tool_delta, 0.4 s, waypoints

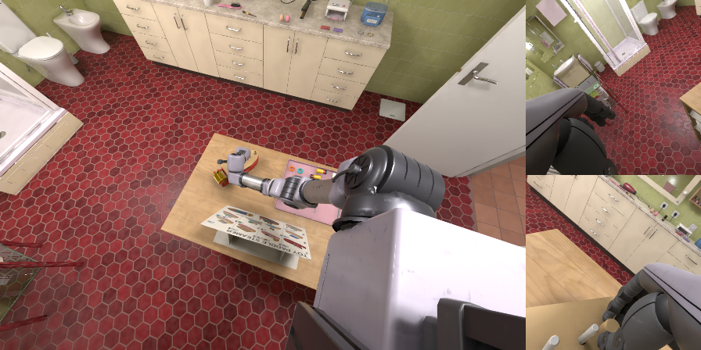R -124 899 501, -5 100 4, 15 -3 99, 13, tips 16 31 124, 21 58 126, 5 59 125, -12 43 55, -28 40 51. L -181 282 -306, 0 100 0, 94 0 -35, 96, tips 15 12 123, 26 -105 124, 5 -106 125, -16 -106 122, -40 -102 103. Base. Head -69 65. Camera 980, 0 91 42, 100 0 0

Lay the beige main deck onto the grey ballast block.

R499500520500500499487t505536484i498479491m500484492r500500500l500500500 L500500500 B500500500 E500500
